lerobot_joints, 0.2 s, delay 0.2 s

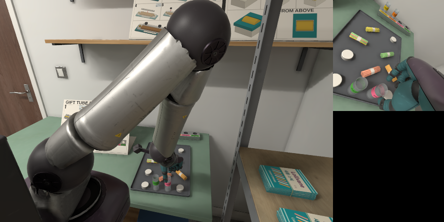R joints 74 47 35 136 -5 -24 -44, 365 -154 90, 0 0 -100, 100 -10 0, 24, tips 15 20 125, 15 74 125, 6 44 74, -10 40 66, -21 39 60. Torso joints 782. Base. Camera -158 -270 612, 89 21 -40, 23 -97 1
{"j1.pos": 74.2, "j2.pos": 47.5, "j3.pos": 35.4, "j4.pos": 136.5, "j5.pos": -4.6, "j6.pos": -24.4, "j7.pos": -44.2, "grip.pos": 25, "thumb_x.pos": 15.0, "thumb_y.pos": 20.1, "thumb_z.pos": 124.6, "index_x.pos": 15.4, "index_y.pos": 73.6, "index_z.pos": 125.4, "middle_x.pos": 6.4, "middle_y.pos": 43.8, "middle_z.pos": 74.1, "ring_x.pos": -9.8, "ring_y.pos": 40.0, "ring_z.pos": 66.2, "little_x.pos": -21.3, "little_y.pos": 39.3, "little_z.pos": 59.6, "t1.pos": 781.8, "forward.pos": 0.0, "left.pos": 0.0, "turn_left.pos": 0.0}

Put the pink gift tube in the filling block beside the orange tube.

{"j1.pos": 72.2, "j2.pos": 53.5, "j3.pos": 32.4, "j4.pos": 134.7, "j5.pos": -6.2, "j6.pos": -28.3, "j7.pos": -45.8, "grip.pos": 25, "thumb_x.pos": 15.1, "thumb_y.pos": 20.2, "thumb_z.pos": 124.6, "index_x.pos": 15.3, "index_y.pos": 73.4, "index_z.pos": 125.5, "middle_x.pos": 6.3, "middle_y.pos": 44.0, "middle_z.pos": 73.4, "ring_x.pos": -9.8, "ring_y.pos": 39.9, "ring_z.pos": 66.1, "little_x.pos": -21.1, "little_y.pos": 39.4, "little_z.pos": 59.6, "t1.pos": 781.9, "forward.pos": -0.1, "left.pos": -0.1, "turn_left.pos": 0.0}
